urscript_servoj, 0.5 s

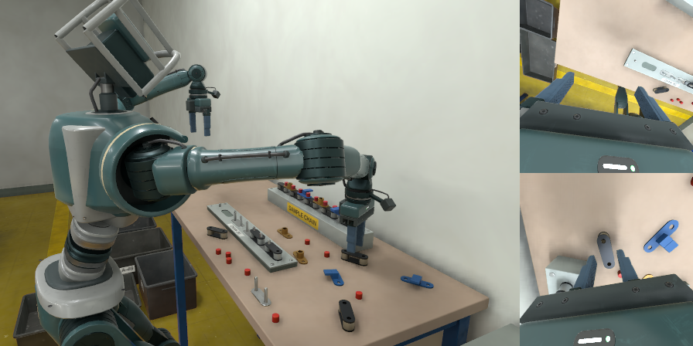R joints 100 45 -114 79 -79 75 -78, 540 -306 898, 0 0 -100, -95 -32 0, 38. L joints 128 64 -104 96 109 -109 32, 421 365 1129, 0 0 -100, 0 -100 0, 110. Torso joints 371. Base. Camera -164 -906 1316, 54 80 -25, 83 -56 0
servoj([1.7490, 0.7934, -1.9875, 1.3718, -1.3827, 1.3120, -1.3684]) # right
rq_move(167) # right
servoj([2.2377, 1.1218, -1.8200, 1.6695, 1.8950, -1.8938, 0.5664]) # left
rq_move(0) # left
set_torso([0.371])
set_base([0.000, 0.000, 0.0000])

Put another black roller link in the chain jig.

servoj([1.7202, 0.7913, -1.9914, 1.3656, -1.3949, 1.2841, -1.3611]) # right
servoj([2.2382, 1.1214, -1.8198, 1.6684, 1.8955, -1.8946, 0.5660]) # left
set_base([0.000, 0.000, 0.0001])
